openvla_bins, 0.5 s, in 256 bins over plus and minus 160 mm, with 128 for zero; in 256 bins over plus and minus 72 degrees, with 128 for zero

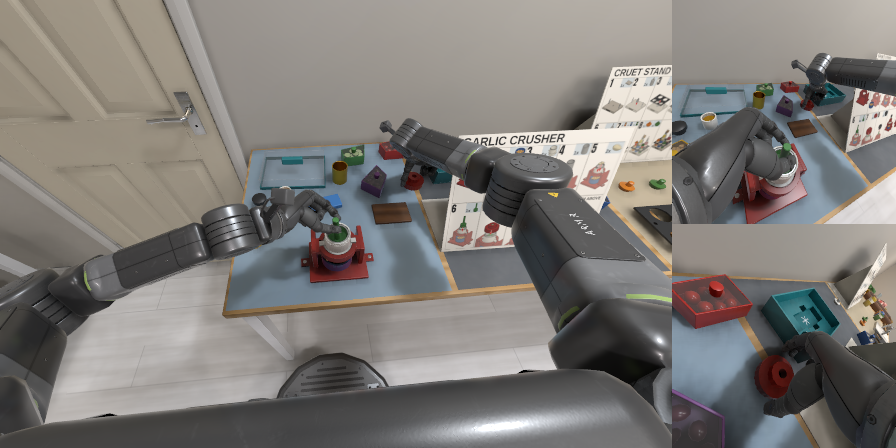R 258 -155 820, 0 60 80, 83 -45 34, 85, tips 15 -3 124, 23 97 126, 6 98 125, -10 40 66, -21 39 59. L -1 -3 533, 76 39 53, -1 81 -59, 7, tips 16 -31 124, 16 -61 126, 6 -45 63, -10 -43 56, -22 -42 51. Base. Head -5 53. Camera 599, 0 -59 -81

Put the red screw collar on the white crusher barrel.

128 133 135 128 128 128 226 128 128 128 128 128 128 128 127 128 128 128 128 128 128 128 82 102 128 128 124 122 134 127 149 128 128 107 128 128 129 135 128 129 133 128 129 133 128 128 128 128 128
